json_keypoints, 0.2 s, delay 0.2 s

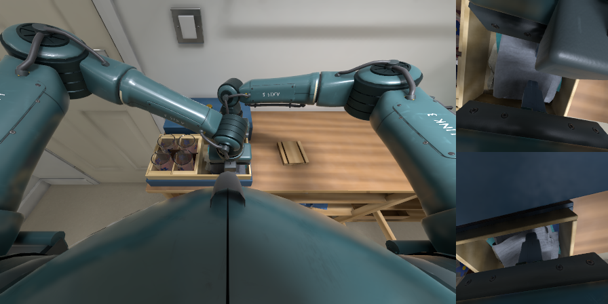R 430 -10 32, -21 0 -98, 0 -100 0, 0. L 362 -6 38, 21 0 -98, 0 -100 0, 0. Base. Head 0 54. Camera 102 0 474, 59 0 -81, 0 -100 0
{"right": {"points": [455.5, -9.7, 149.8, 430.3, 0.3, 32.5, 430.3, -19.7, 32.5]}, "left": {"points": [337.5, -5.9, 155.8, 362.3, -16.1, 38.4, 362.2, 3.9, 38.3]}, "base": [0.0, 0.0, 0.000], "head": [-0.001, 0.942]}

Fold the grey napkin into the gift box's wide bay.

{"right": {"points": [453.3, -15.2, 149.0, 427.9, -5.6, 31.6, 427.9, -25.6, 31.7]}, "left": {"points": [337.4, -9.9, 154.2, 362.2, -20.2, 36.8, 362.2, -0.2, 36.7]}, "base": [0.0, -0.1, 0.000]}
